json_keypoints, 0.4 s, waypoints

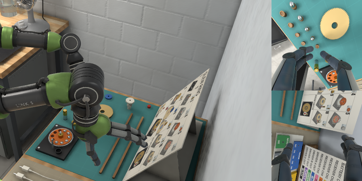R 639 -48 234, 59 19 -78, 75 23 62, 126, tips 0 -75 146, 12 74 147, -12 74 147. L 397 285 60, 0 0 -100, 77 -64 0, 18, tips 0 18 146, 12 -17 147, -12 -17 146. Camera 736 -551 854, -11 77 -62, 97 23 11
{"right": {"points": [568.1, -70.5, 327.8, 584.7, -64.6, 188.5, 693.8, -30.4, 279.5], "thumb": [0.0, -74.9, 145.6], "index": [11.5, 73.7, 146.7], "middle": [-11.5, 73.7, 146.7]}, "left": {"points": [396.6, 284.8, 179.5, 411.0, 272.7, 59.5, 382.2, 296.9, 59.5], "thumb": [0.0, 17.8, 145.7], "index": [11.5, -16.9, 146.5], "middle": [-11.5, -16.8, 146.5]}}

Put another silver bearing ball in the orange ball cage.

{"right": {"points": [568.0, -70.4, 327.8, 584.7, -64.6, 188.5, 693.7, -30.3, 279.5], "index": [11.5, 73.6, 146.8], "middle": [-11.5, 73.6, 146.7]}, "left": {"points": [398.3, 310.1, 168.8, 415.4, 302.6, 48.8, 381.5, 318.3, 48.8], "thumb": [0.0, 17.9, 144.9], "index": [11.5, -17.0, 146.4], "middle": [-11.5, -17.3, 146.6]}}
